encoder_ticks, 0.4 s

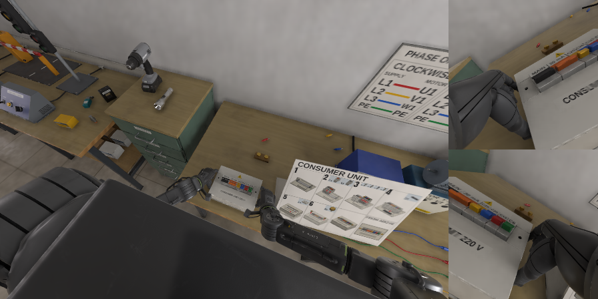R joints 27 31 -94 97 -28 -58 113, 367 -33 823, 17 25 -95, 98 1 18, 46, tips 9 0 105, 9 80 105, 5 37 61, -8 34 54, -18 33 49. L joints -20 29 -24 101 -9 -24 53, 367 174 822, 19 -26 -95, -98 -2 -19, 49, tips 7 3 104, 9 -81 105, 5 -36 62, -8 -34 55, -18 -32 49. Torso joints 897. Base. Head 22 58. Camera 116 27 1553, 49 20 -85, 38 -93 0
2355,2402,979,3157,1732,1383,3330,46,9,0,105,9,80,105,5,37,61,-8,34,54,-18,33,49,1819,2379,1772,3202,1943,1776,2648,49,7,3,104,9,-81,105,5,-36,62,-8,-34,55,-18,-32,49,897,0,0,2048,2299,2707

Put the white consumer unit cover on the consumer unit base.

2351,2395,979,3145,1725,1392,3334,49,13,-3,105,12,81,105,5,37,61,-8,34,54,-17,33,49,1824,2369,1769,3187,1939,1788,2646,49,13,3,105,13,-80,106,5,-37,61,-8,-34,55,-18,-32,49,897,0,0,2048,2298,2707
